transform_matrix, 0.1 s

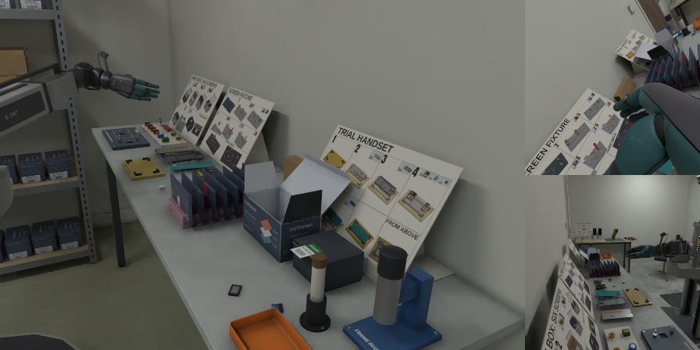R 510 553 1108, 85 47 -24, 47 -88 -7, 93, tips 15 -10 122, 21 103 119, 4 105 123, -13 105 119, -28 102 98. Base. Camera 663 -1071 1345, 16 92 -35, 99 -16 2
matrix: 0.240 0.473 0.848 0.510 0.056 -0.878 0.475 0.553 0.969 -0.066 -0.237 1.108; gripper: 0.093; thumb: 0.015 -0.010 0.122; index: 0.021 0.103 0.119; middle: 0.004 0.105 0.123; ring: -0.013 0.105 0.119; little: -0.028 0.102 0.098
base: 0.000 0.000 0.000

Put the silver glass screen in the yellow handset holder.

matrix: 0.030 0.600 0.799 0.536 0.341 -0.758 0.556 0.567 0.940 0.256 -0.227 1.123
